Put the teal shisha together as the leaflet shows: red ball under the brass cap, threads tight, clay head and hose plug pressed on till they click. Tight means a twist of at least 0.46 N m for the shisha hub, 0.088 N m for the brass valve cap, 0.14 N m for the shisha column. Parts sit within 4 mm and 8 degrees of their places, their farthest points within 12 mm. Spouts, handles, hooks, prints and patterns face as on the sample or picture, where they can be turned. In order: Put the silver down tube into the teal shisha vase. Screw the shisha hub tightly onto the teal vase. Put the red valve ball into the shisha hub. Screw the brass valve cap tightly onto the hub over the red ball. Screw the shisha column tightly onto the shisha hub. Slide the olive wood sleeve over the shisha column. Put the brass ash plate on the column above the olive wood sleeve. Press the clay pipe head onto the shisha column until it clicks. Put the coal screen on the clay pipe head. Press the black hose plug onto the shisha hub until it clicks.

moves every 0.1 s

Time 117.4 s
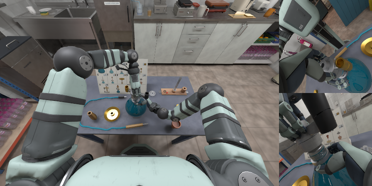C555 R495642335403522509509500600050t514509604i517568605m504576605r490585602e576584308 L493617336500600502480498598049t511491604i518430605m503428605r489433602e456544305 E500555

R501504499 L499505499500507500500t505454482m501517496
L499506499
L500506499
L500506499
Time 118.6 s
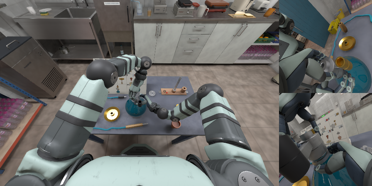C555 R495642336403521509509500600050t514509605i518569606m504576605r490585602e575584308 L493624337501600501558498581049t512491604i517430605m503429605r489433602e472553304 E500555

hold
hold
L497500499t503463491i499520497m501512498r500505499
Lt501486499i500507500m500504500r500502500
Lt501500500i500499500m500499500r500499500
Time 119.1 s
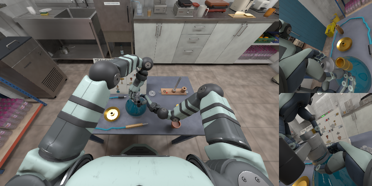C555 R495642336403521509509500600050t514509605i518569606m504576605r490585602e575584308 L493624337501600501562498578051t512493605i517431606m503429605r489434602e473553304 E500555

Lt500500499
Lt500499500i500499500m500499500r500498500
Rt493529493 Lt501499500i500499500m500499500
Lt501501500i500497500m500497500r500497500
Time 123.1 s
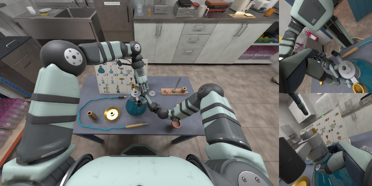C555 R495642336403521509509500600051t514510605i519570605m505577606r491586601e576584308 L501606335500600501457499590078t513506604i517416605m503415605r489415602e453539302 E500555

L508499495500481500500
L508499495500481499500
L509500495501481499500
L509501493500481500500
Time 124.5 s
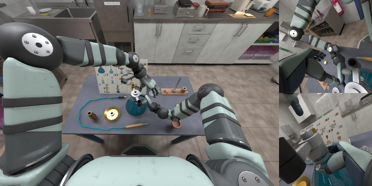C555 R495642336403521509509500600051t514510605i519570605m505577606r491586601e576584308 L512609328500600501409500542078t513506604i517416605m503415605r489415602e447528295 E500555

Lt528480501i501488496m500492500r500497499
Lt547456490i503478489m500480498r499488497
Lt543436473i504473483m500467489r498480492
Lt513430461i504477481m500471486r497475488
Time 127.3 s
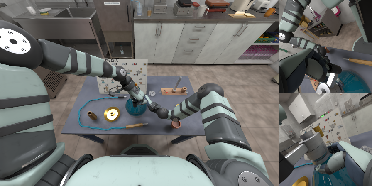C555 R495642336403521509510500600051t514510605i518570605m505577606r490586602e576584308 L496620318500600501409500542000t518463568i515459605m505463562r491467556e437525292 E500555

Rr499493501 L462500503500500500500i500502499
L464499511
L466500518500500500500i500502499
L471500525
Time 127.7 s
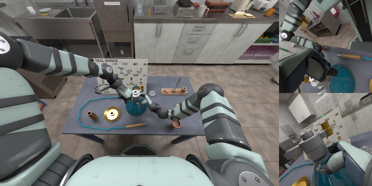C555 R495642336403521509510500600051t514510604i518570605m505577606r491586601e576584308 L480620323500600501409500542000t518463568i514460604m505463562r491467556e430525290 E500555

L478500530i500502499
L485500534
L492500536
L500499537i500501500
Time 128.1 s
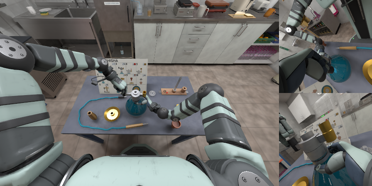C555 R495642336403521509510500600051t514510604i518570605m505577606r491586601e576584308 L473620337500600501409500542000t518463568i515461604m505463562r491467556e428532295 E500555

L508500536
L516500534
L523500530i500502500
L529499524i500501500
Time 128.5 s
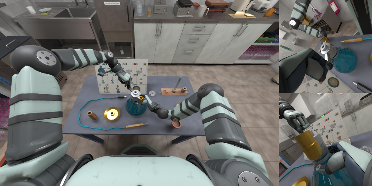C555 R495642336403521509510500600051t514510604i518570605m505577606r491586601e576584308 L479620352500600501409500542000t518463568i515462604m505463562r491467556e434543303 E500555

L533499517i499498500
L536500509i499499500
L538500502i499497501
L538500494i499497501
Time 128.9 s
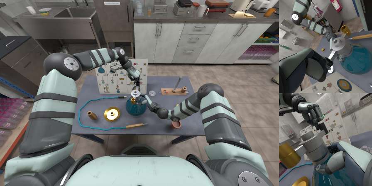C555 R495642336403521509510500600051t514510604i518570605m505577606r491586601e576584308 L495620357500600500409500542000t518463568i515462604m505463562r491467556e444550307 E500555

L536499486i499497501
L532499478
Rm498488498r499492502 L527499473i499497501
L519500476
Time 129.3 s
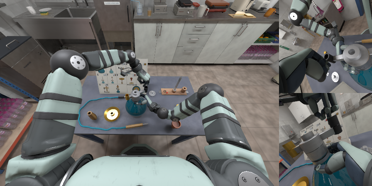C555 R495642336403521509510500600051t514510604i518570605m504577606r491586602e576584308 L509620349500600501409500542000t518463568i514460604m505463562r491467556e450546306 E500555

L508500487i499497500
Rr499494501
Li499497500
L499499499i500503499
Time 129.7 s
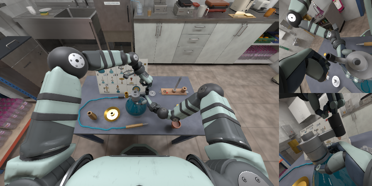C555 R495642336403521509510500600051t514510604i518570605m504577605r491586602e576584308 L511620346500600501409500542000t518463568i514457604m505463562r491467556e451544305 E500555

Li501505499
Li501506498
L500499499i500501500
hold
hold
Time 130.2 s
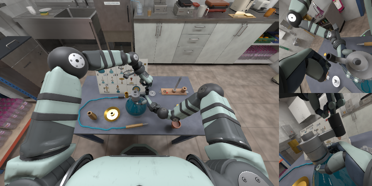C555 R495642336403521509509500600051t514510604i518570605m504577605r491586602e576584308 L512620347500600501409500542000t518463568i515461604m505463562r491467556e451544305 E500555

L499499499i500499501
hold
L500499496
L503499482
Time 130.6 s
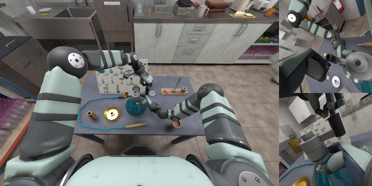C555 R495642336403521509509500600051t514510604i518570605m504577605r491586602e576584307 L512620345500600501409500542000t518463568i515460605m505463562r491467556e451544305 E500555

L506499468e495484492
L502499461e491481490
L495499461
L487499463
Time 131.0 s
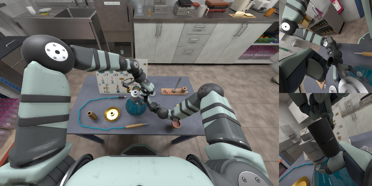C555 R495642336403521509510500600051t514510604i518570605m504577605r491586602e576584308 L512620330500600501409500542000t518463568i515460604m505463562r491467556e447535300 E500555

L480500466i499499500
L474500471
L468499477
L464499484i499498501
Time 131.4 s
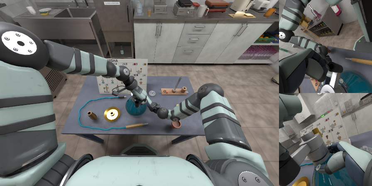C555 R495642336403521509510500600051t514510604i518570605m504577605r491586602e576584308 L499620319500600501409500542000t518463568i515461604m505463562r491467556e439527294 E500555

L462500492
L462500501i499498501
L463500508
L466500515i500501500
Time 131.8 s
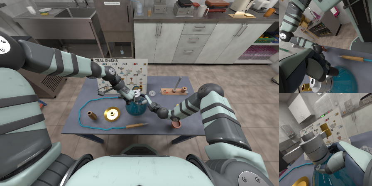C555 R495642336403521509510500600051t514510604i518570605m504577605r491586602e576584308 L483620320500600501409500542000t518463568i514458605m505463562r491467556e430525291 E500555

L469500522i500501500
L475500529i500501500
L482500533i500502499
L490500536i500502499
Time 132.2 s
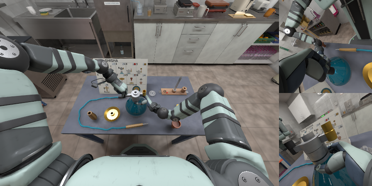C555 R495642336403521509510500600051t514510604i518570605m504577605r491586602e576584308 L474620334500600501409500542000t518463568i514459605m505463562r491467556e427530293 E500555

L497499537i500502499
L506499536i500503499
L513500534i500502500
L520500531
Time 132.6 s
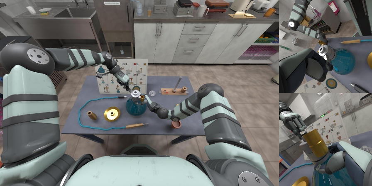C555 R495642336403521509510500600051t514510604i518570605m504577605r491586602e576584308 L477620349500600501409500542000t518463568i515461604m505463562r491467556e431540301 E500555

L527500527
L532500520i500499500
L535500513i500499500
L537499504
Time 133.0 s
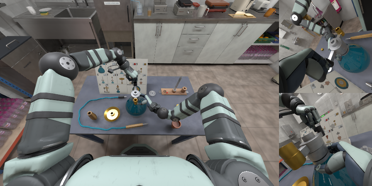C555 R495642336403521509510500600051t514510604i518570605m504577605r491586602e576584308 L491620358500600501409500542000t518463568i515463604m505463562r491467556e440549307 E500555

L539499497i499496501
L537500489
L534500481i499495502
L529499474i499497501
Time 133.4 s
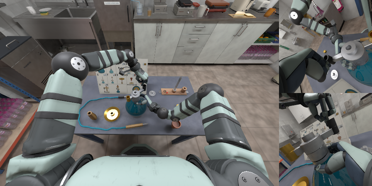C555 R495642336403521509510500600051t514510604i518570605m504577605r491586602e576584307 L507620352500600501409500542000t518463568i515461604m505463562r491467556e449549307 E500555

L523499471i499497501
L514499472
L505499478e495490496
L500499487i499498500
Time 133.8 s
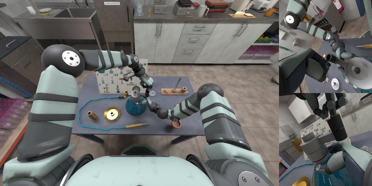C555 R495642336403521509510500600051t514510604i518570605m504577605r491586602e576584308 L512621342500600501409500542000t518463568i514459605m505463562r491467556e449542304 E500555

hold
hold
Li500498501
L500500498i500499500
L502501493
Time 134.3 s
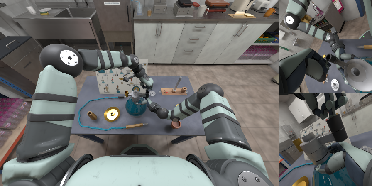C555 R495642336403521509510500600051t514510604i518570605m504577605r491586602e576584308 L512621342500600501409500542000t518463568i515460605m505463562r491467556e449542304 E500555

L504502487
L504501484i500500501
L501500484
L498499484
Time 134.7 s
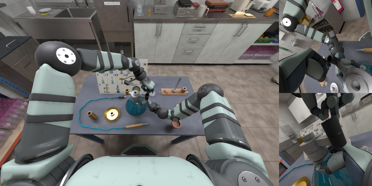C555 R495642336403521509510500600051t514510604i518570605m504577605r491586602e576584307 L514621336500600501409500542000t518463568i515460605m505463562r491467556e448539303 E500555

L497499485
L496499486i499499500
L494499485
L493499485i499498501
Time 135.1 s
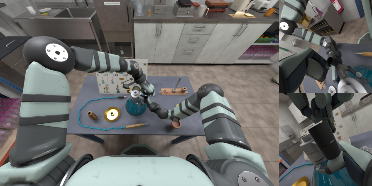C555 R495642336403521509510500600051t514510604i518570605m504577605r491586602e576584307 L512621330500600501409500542000t518463568i515461604m505463562r491467556e446536301 E500555

L493499485
L492499487
L491499488
L490500488
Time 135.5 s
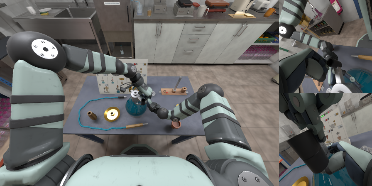C555 R495642336403521510510500600050t514510604i518570605m504577605r491586602e576584308 L509621325501600501409500542000t518463568i514458605m505463562r491467556e444532298 E500555

L490500489
L492500492i500501500
Li500501500
Li500503499
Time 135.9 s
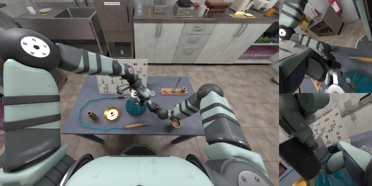C555 R495642336403521510510500599050t514510605i518569605m504577605r491585602e576584308 L507621323501600501409500542000t518463568i514455606m505463562r491467556e442531298 E500555

hold
L497500498
L491500496i501505499
L486499495i501506498
Rm499489501r498494501 L485500493
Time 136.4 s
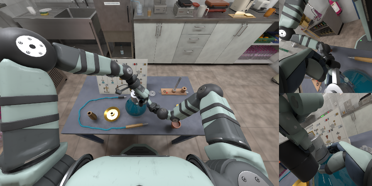C555 R495642336403521510510500599051t514509605i518569605m504576605r490585602e575585308 L504621322501600501409500542000t518463568i513452607m505463562r491467556e440530297 E500555

L486500494
L489500497i502511497
L492501499i502513496
Li502514496
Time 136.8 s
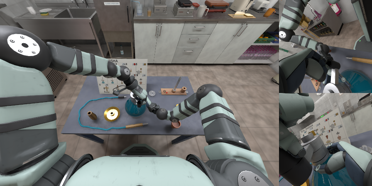C555 R494642336403521511512500599051t515508605i518568605m504575606r490584602e575585308 L502621321501600501409500542000t518463568i513451607m505463562r491467556e438529296 E500555

Li502515496
L495500500i503516495
L500500505i503517494
L506497509i503518494
L509488512i503518494
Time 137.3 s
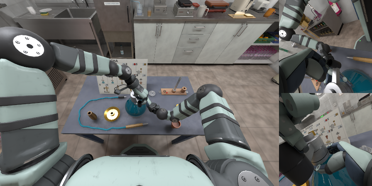C555 R495642336403522511512500599051t514508605i518568605m504575606r490584602e575585308 L504621323500600501409500542000t518463568i514459605m505463562r491467556e440530297 E500555

L511479510i503515493
L510474507i500502499
L508475504i499496502
L504484502
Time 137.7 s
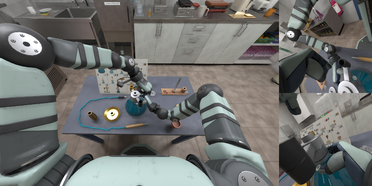C555 R495642336403521510510500599051t514509605i518568605m504576606r490585602e576585308 L508611326500600501409500542000t518463568i516466602m505463562r491467556e442528295 E500555

Li499497501
L500499500i500497501
Li500499500
Li499496501
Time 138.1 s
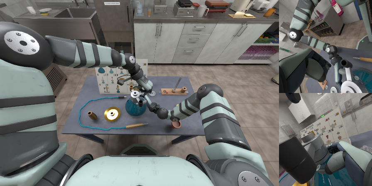C555 R495642336403521509510500600051t514509605i518568605m504576606r490585602e576584308 L509609327500600501409500542000t518463568i515463604m505463562r491467556e442527295 E500555

R501504498 L500497499
Re497502500 L500493499i499497501e498496502
Re496501499 L500488499i500499500e498490502
Re496501498 L500485499i500499501e500486502
